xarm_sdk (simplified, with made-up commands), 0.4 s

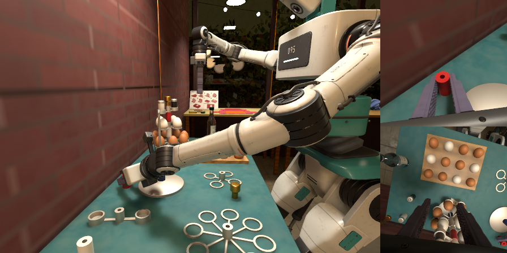R 441 -280 308, 0 0 -100, 0 100 0, 56. L 706 81 26, 64 -59 -50, -68 -73 0, 25. Base. Camera 483 698 339, 1 -98 -21, -100 0 -1
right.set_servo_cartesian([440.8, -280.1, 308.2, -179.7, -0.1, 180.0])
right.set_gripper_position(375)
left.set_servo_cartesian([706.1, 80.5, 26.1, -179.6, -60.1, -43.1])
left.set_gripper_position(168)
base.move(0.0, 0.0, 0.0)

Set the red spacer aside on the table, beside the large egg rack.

left.set_servo_cartesian([698.9, 86.5, 43.0, -179.9, -59.9, -44.0])
left.set_gripper_position(0)
base.move(-0.1, 0.0, 0.0)
